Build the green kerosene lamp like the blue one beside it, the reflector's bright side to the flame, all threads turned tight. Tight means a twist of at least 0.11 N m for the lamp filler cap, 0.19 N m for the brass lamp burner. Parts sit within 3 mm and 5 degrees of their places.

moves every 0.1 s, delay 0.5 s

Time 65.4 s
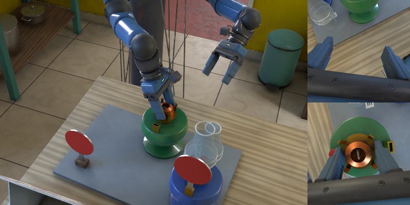C543 R519720475532593484454500411059e477681559 L561717514451566443448530580094e569693623

R489477502499500501500
R482473501499500502471
R467477493496500506500
R453485484494501509500
R446494478494501510500
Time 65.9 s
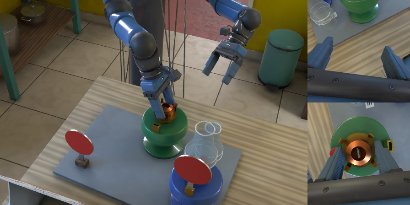C543 R519717475532593484455500411059e477681559 L561717514451566443448530580094e569693623

R443500476494501509500
R443504476496500507500
R445505477498499504500
R446504478500498501500
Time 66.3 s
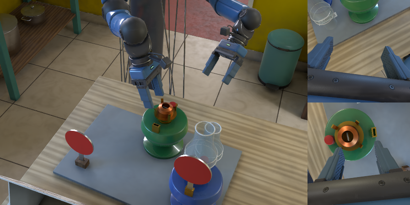C543 R504707472524594478454491412047e473681558 L561717514451566443448530580094e569693623

R447504478503498497500
R448505479505497494500
R451505481506497493500
R459506484506497493500
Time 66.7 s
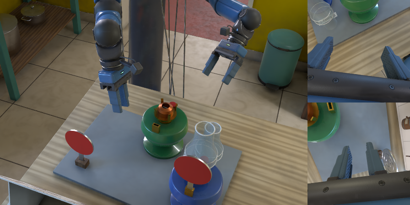C543 R482708463515595473456482412030e468680555 L561717514451566443448530580094e569693623

R469507487505498493500
R482508493504499495500
R493507498
R498504500500500500500
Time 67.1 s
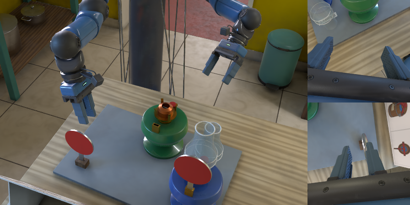C543 R456711452523595480459491409030e454670542 L561717514451566443448530580094e569693623

R500500500500500500500
hold
hold
R502504505
